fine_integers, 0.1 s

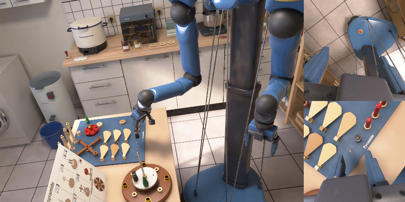R 352 -355 156, -1 -45 -89, -100 7 -2, 40. L 220 235 191, 0 0 -100, 0 -100 0, 94. Base. Camera 1005 470 1008, -56 -60 -57, -65 75 -14
35175,-35463,15628,18893,-20349,4686,3957,22009,23504,19058,31396,61,51,9400,0,0,0

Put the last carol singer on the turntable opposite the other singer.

34098,-37580,15594,18845,-20033,4698,3957,22008,23515,19058,31398,61,52,9400,3,2,-1
